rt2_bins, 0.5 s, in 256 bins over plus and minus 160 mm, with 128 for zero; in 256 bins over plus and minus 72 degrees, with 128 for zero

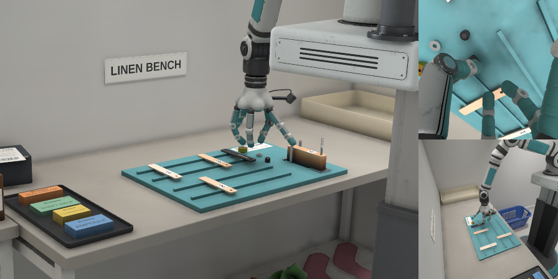R 507 -265 89, -1 0 -100, 23 97 0, 38, tips 0 -27 147, 113 -37 129, 16 21 146, -16 22 146, -113 -37 129. Camera -512 1264 596, 59 -77 -27, -79 -61 3

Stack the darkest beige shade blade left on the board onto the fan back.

0 191 169 107 128 128 128 193 128 128 128 128 128 128 128 128 128 128 128 128 128 128 128
